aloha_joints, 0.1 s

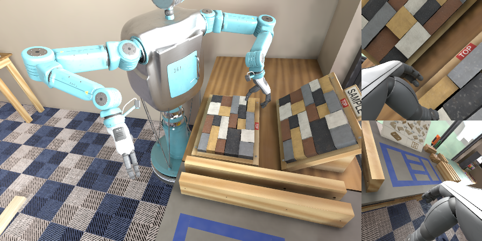R joints 58 112 -60 133 59 -53 66, 381 -475 163, 0 0 -100, 91 -42 0, 96, tips 15 -12 123, 21 106 124, 4 106 125. L joints 87 47 -94 118 60 -86 103, 444 189 50, -31 -18 -93, -81 -46 36, 70, tips 15 -8 125, 22 -97 125, 4 -91 125. Torso joints 259. Base. Camera 840 -612 715, -58 46 -67, 69 72 -10
[1.517, 0.821, -1.641, 2.057, 1.053, -1.494, 1.800, 0.73, 0.015, -0.008, 0.125, 0.022, -0.097, 0.125, 0.004, -0.091, 0.125, 1.010, 1.948, -1.040, 2.324, 1.030, -0.932, 1.155, 1.00, 0.015, -0.012, 0.123, 0.021, 0.106, 0.124, 0.004, 0.106, 0.125, 0.259, 0.000, 0.000, 0.000]

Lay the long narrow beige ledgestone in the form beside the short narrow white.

[1.573, 0.855, -1.619, 2.140, 1.061, -1.512, 1.757, 1.00, 0.015, 0.009, 0.124, 0.021, -0.107, 0.124, 0.004, -0.104, 0.125, 1.010, 1.946, -1.040, 2.323, 1.028, -0.934, 1.157, 1.00, 0.015, -0.012, 0.123, 0.021, 0.106, 0.124, 0.004, 0.106, 0.125, 0.260, 0.000, 0.000, 0.000]
